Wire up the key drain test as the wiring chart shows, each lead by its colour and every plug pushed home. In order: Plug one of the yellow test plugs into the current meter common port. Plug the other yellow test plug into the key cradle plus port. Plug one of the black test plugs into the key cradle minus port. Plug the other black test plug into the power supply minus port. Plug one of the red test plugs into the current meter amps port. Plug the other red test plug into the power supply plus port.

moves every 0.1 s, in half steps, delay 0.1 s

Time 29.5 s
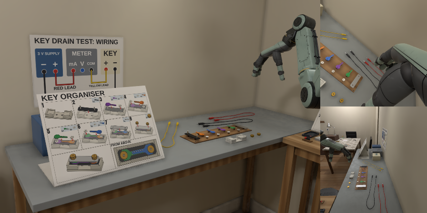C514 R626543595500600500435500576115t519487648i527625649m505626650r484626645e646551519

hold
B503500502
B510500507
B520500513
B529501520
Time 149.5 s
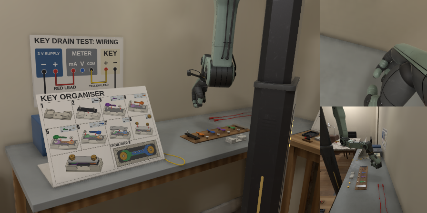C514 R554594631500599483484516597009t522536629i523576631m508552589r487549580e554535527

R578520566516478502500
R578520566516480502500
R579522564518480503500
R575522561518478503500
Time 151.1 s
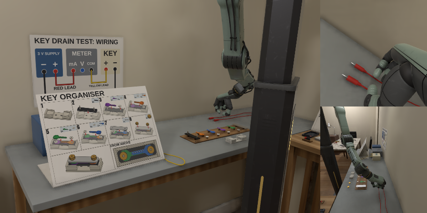C514 R591610662494599509450489586009t522536629i523576631m508552589r487549580e578522564

R488504491500496500500
R469508480501492498500
R466518477501492498500
R475528482500494500500
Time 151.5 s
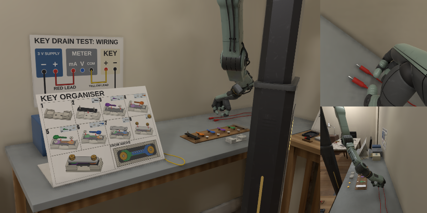C514 R586613658495599510445489583009t522536629i523576631m508552589r487549580e575524561

R486530491
R497524497
R500518500
R500512500500498500500
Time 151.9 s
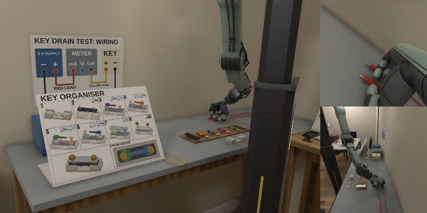C514 R585618658494599509445489583009t522536629i523576631m508552589r487549580e575523563

R498506499
hold
hold
R500502500
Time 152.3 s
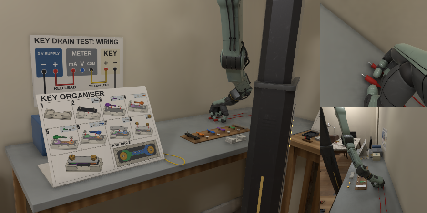C514 R584619658494599509444489582009t522536629i523576631m508552589r487549580e576522564

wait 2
Ri500499500
Rt500503500i501496500
Rt500504500i501495500
Ri501495500
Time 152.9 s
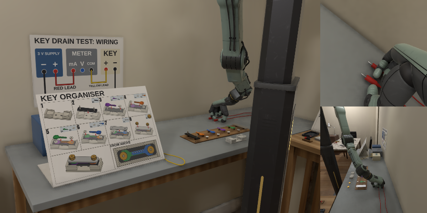C514 R585619658494599509444489582005t522538628i524573631m508552589r487549580e576522564

Ri500495500
Rt500501500i500495500
Rt500502500i500495500
Rt500503501i500499500
